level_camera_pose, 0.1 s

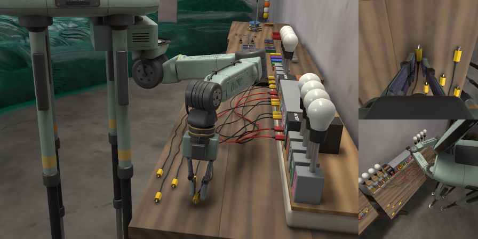R 60 552 909, -2 100 -10, -98 0 20, 14. Base. Camera 588, 1 37 93, 100 -2 0
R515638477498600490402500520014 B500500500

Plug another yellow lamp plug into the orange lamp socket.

R517632480499600490400500510000
